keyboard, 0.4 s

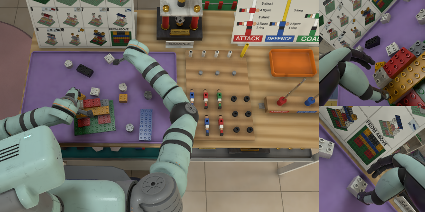R -99 1094 629, 0 100 0, -9 0 100, 42, tips 12 12 104, 20 66 105, 5 66 105. L -305 1072 405, -3 100 -2, 15 -1 -99, 59, tips 12 -4 104, 20 -75 106, 5 -75 105. Base. Camera 1949, 0 94 35, 100 0 0

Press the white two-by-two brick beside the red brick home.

L> d3 r1 s27 k3 e1 l2 z5
